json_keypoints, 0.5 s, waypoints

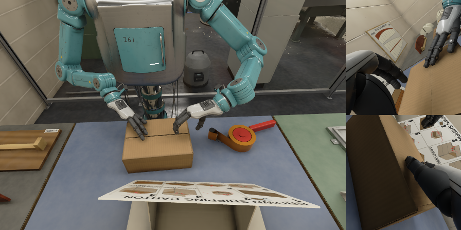R 382 -53 66, 28 4 -96, 69 68 23, 32, tips 55 104 75, 27 147 93, 5 155 101. L 451 168 151, 11 -43 -89, -34 83 -44, 84, tips 18 13 121, 22 -86 126, 4 -86 126. Base. Camera 839 125 616, -70 0 -71, 2 100 -2
{"right": {"points": [349.0, -57.4, 181.3, 364.3, -71.0, 60.2, 400.6, -35.3, 72.0], "thumb": [55.4, 103.6, 74.8], "index": [26.7, 147.0, 92.6], "middle": [4.6, 154.8, 100.7]}, "left": {"points": [437.5, 219.9, 257.9, 433.7, 211.0, 127.5, 469.0, 125.1, 173.6], "thumb": [18.1, 12.9, 120.8], "index": [21.5, -85.8, 125.6], "middle": [3.8, -85.8, 125.5]}, "base": [0.0, 0.0, 0.000]}

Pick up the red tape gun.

{"right": {"points": [352.3, -56.6, 176.5, 369.4, -67.9, 56.9, 395.2, -43.2, 63.8], "thumb": [55.4, 103.5, 74.9], "index": [26.5, 139.7, 101.1], "middle": [3.5, 148.5, 107.5]}, "left": {"points": [400.9, 317.8, 247.5, 387.2, 310.0, 121.4, 452.3, 262.9, 145.1], "thumb": [15.5, -7.4, 124.9], "index": [21.5, -86.0, 125.6]}, "base": [0.0, 0.1, 0.000]}
